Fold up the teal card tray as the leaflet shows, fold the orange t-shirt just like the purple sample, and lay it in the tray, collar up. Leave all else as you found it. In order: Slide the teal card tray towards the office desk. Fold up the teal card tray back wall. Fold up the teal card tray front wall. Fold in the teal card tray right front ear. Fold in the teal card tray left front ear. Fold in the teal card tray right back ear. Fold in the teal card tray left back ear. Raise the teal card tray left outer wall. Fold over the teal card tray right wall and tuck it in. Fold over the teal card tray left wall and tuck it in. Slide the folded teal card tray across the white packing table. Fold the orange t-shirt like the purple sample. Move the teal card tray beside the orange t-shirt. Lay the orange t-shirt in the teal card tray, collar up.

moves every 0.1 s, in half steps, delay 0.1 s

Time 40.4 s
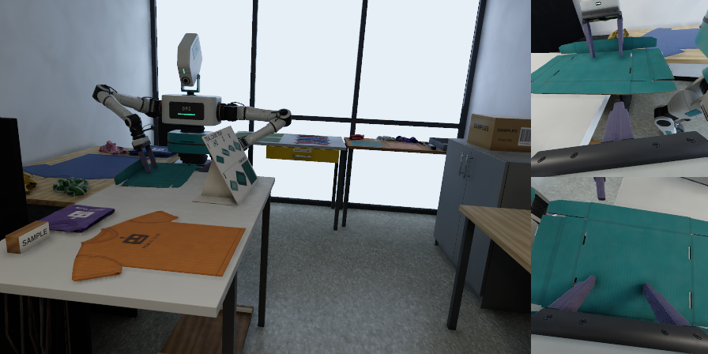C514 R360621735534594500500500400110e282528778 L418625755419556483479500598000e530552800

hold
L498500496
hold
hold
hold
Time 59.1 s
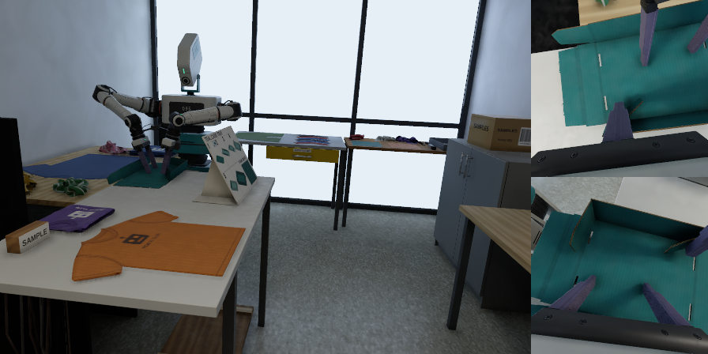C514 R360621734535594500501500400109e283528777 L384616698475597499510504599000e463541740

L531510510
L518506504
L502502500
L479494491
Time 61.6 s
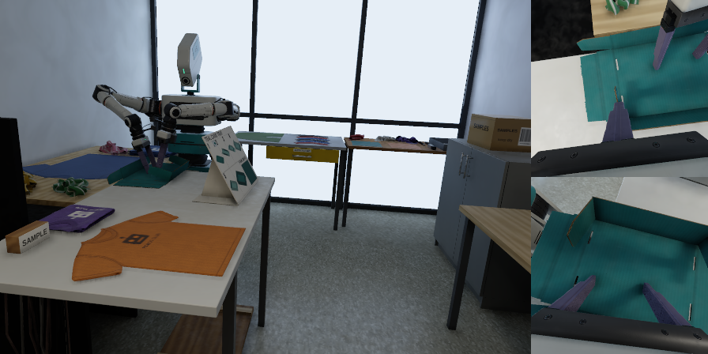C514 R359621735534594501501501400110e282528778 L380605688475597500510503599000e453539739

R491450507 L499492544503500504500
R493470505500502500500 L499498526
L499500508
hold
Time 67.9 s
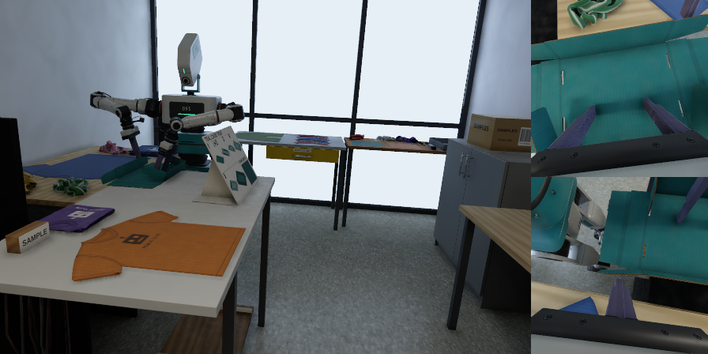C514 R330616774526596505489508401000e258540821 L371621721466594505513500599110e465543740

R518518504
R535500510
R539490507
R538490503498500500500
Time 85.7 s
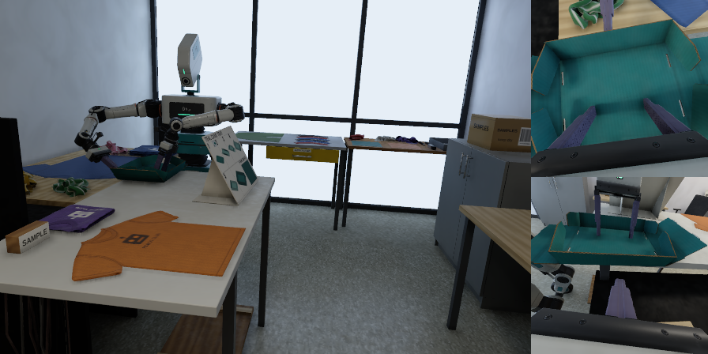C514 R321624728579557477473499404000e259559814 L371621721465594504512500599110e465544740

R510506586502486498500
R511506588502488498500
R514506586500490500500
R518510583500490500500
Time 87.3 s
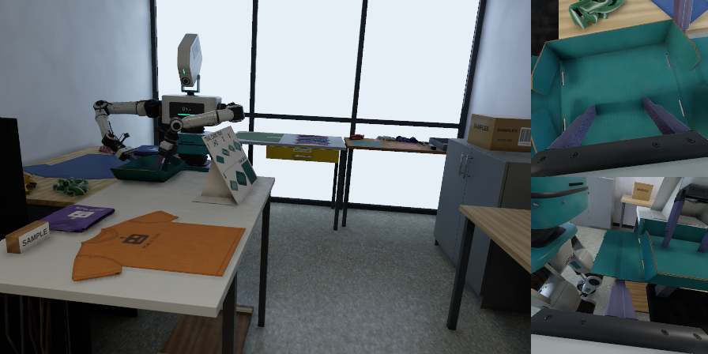C514 R342629772581557490488499401000e257553836 L371621721465594504512500599110e465544740

R498496498
R498492500
R500490502
R502488502
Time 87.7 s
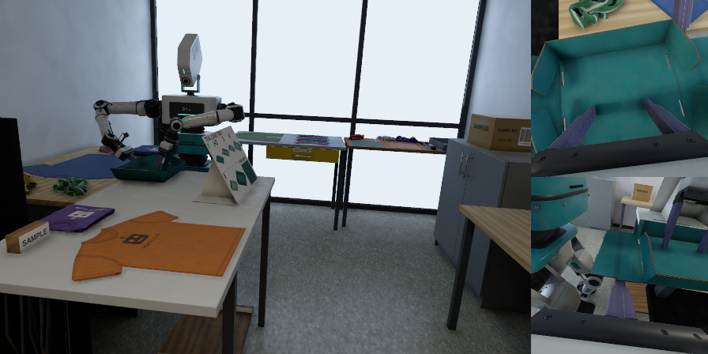C514 R342628772582557490488500401000e257553837 L371621721465594504512500599110e465544740

R500486502
R502484502
R504482502
R506482501500498500500
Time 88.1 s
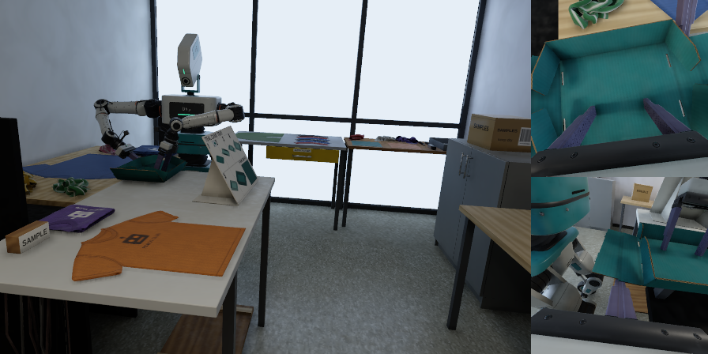C514 R342626773581557490488499401000e257551839 L371621721465594504513500599110e465544740

R506482499500498502500
R506482497501500506500
R509480495503500510500
R511478493502500514500
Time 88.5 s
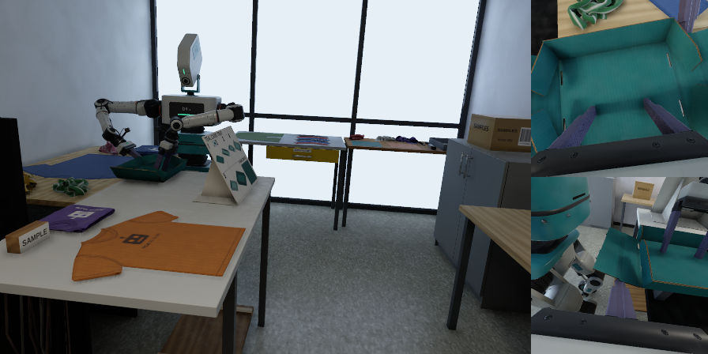C514 R342622773579560490488500401000e257550840 L371621721466594505514500599110e465544740

R511478489500500514500
R510480485500500514500
R510482483502500516500
R510482481502500516500
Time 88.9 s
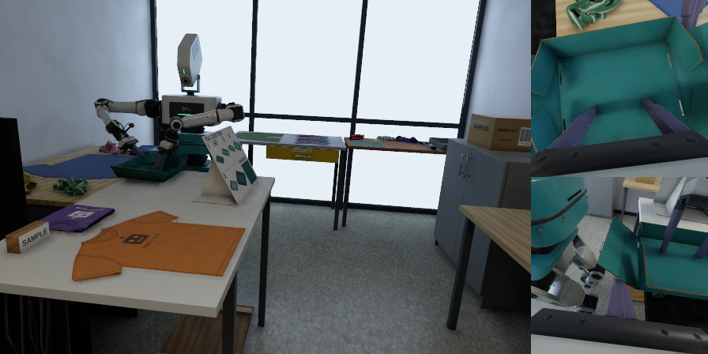C514 R343618772571569492488500401000e257550839 L372620721466594505515500599110e465543740

R509482477500500514500
R506484470498500514500
R504486466501500512500e497504455
R506488466501500510500
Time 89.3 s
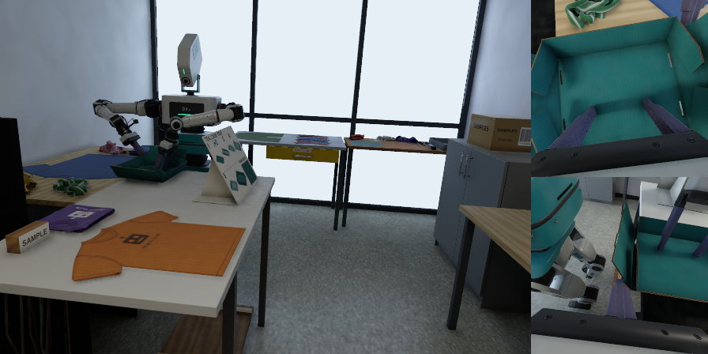C514 R343616769561579493488500401000e257552832 L372620721467594505515500599110e465543740

R501494478499500508500
hold
hold
hold
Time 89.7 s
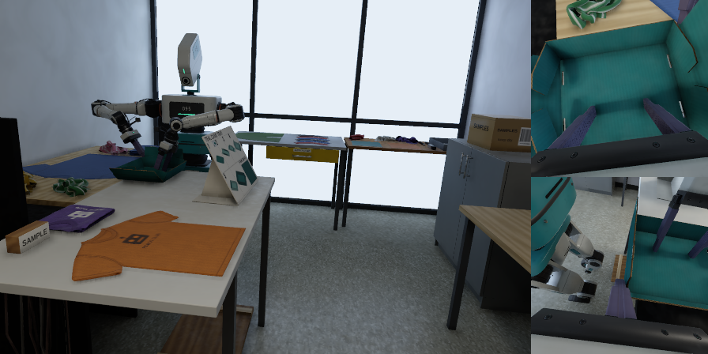C514 R344614765557582493488500401000e257552826 L371621721466594505514500599110e465544740

R513494510505500505540
R523488525509500509540
R525486529511502511540
R531482530511502511540
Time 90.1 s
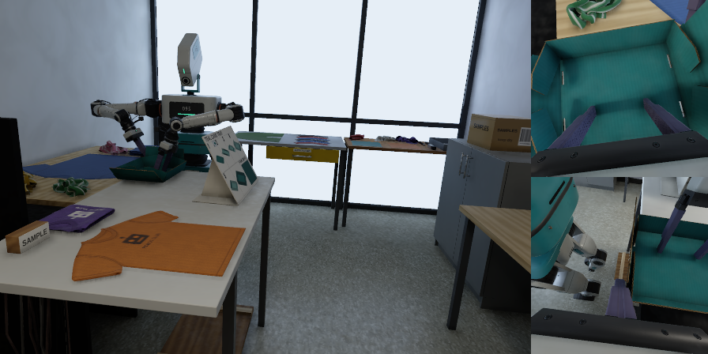C514 R346612769553585496488503401000e257552824 L371621721466594505515500599110e465544740

R536478522510500515540
R538474517510496517529
R539472513510496517500
R541472511508496517500
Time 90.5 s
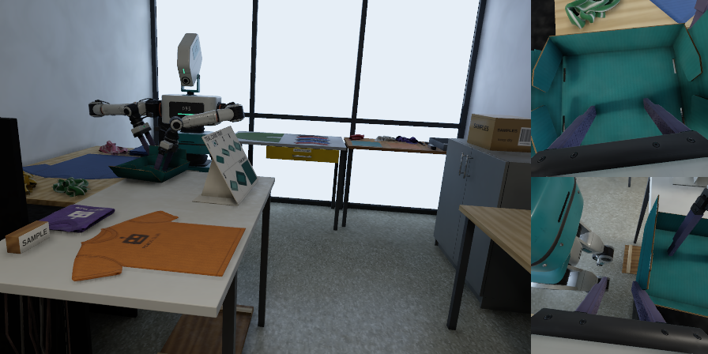C514 R352607774541591503486510402057e259552813 L372620721467594506516500599110e465543740

R540470503504494515500
R541468493501492512500
R544466487499492510500
R544468483497492508500
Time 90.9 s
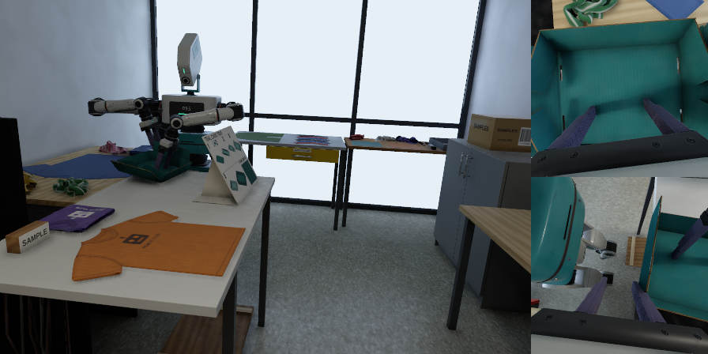C514 R358601776530595506484511402057e266549795 L373618721468594507518499598110e465543740

R533480476496492503500
R509494473496494503500
R497498471492496501500e502492496
R496500469490498501500e500494500
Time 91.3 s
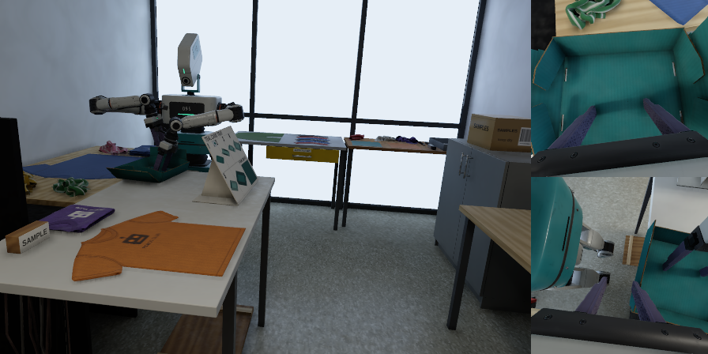C514 R363597771527596503486507401057e272545785 L371621721466594505515500599109e464544740

R496504469490498501500e502496500
R496508469492498501500
R497512471494500499500
R497514473
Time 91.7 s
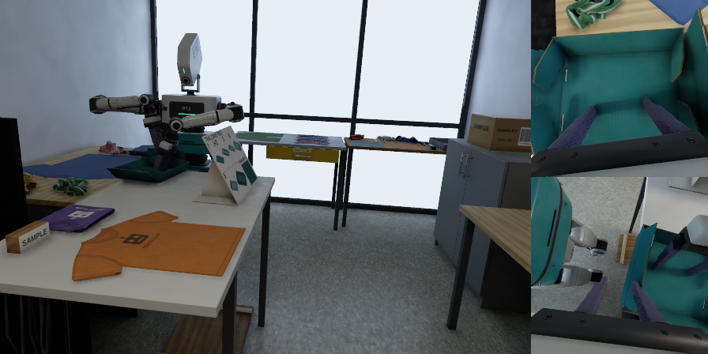C514 R362598765526597497487500401057e272544785 L371621721466594505515500599109e464544740

R497518477
R498520480
R500524484
R499528488
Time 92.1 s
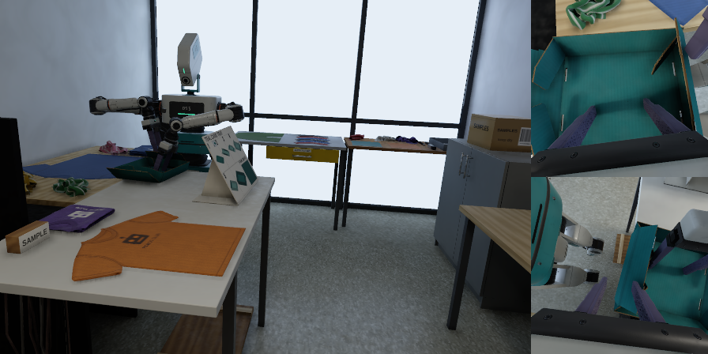C514 R361601761526597496487499401057e272546785 L371621721466594505515500599109e464544740

R501530492
R502530496
R502522500
hold
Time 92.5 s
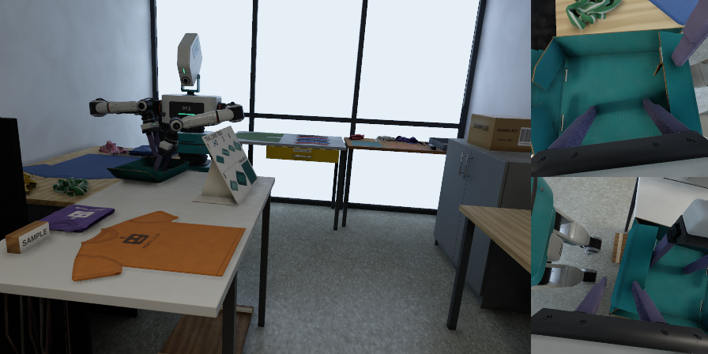C514 R361606759525597495486498401058e272548785 L371621721466594505515500599109e464544740

hold
R503510506504502498488
R503510506504504498500
R503510508504506498500
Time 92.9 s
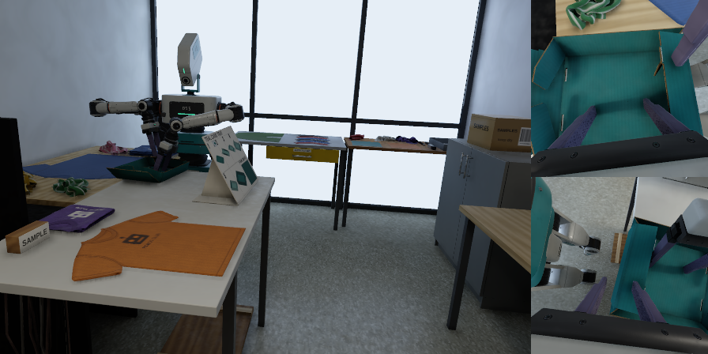C514 R361606759525596494485497401058e272549785 L371621721466594505515500599109e464544740

R503510510506506499500
R501512512506506499500
R501510510504506500500
R499510510504508500500
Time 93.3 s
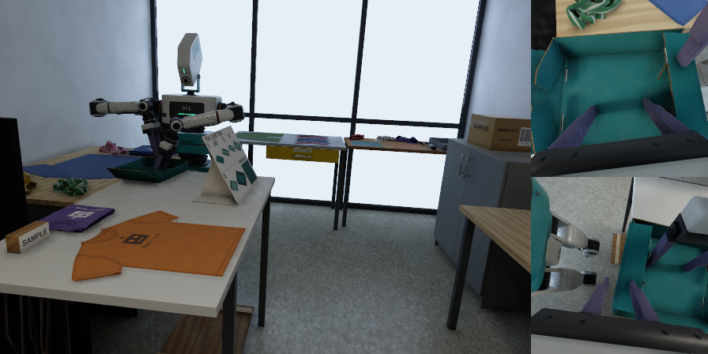C514 R362606760526596492481498402046e272549785 L371621721465594505515500599109e464544740

R499510510506508501500
R497510512506508501500
R497508510504506500500
R495508507504504500500
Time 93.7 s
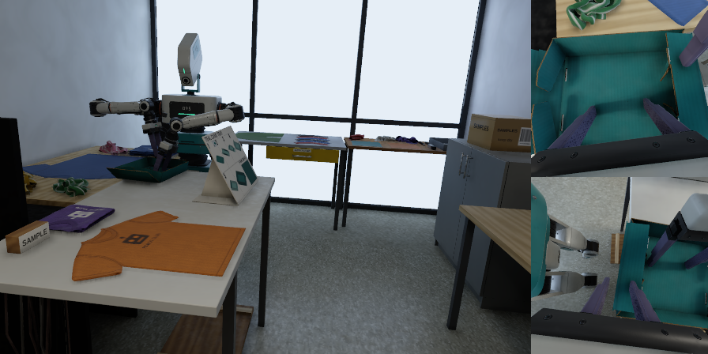C514 R362606761525596492476498403046e272549785 L371621721465594505515500599109e464544740

R495508505
hold
hold
R497502508508502499500
R499494512510502499500
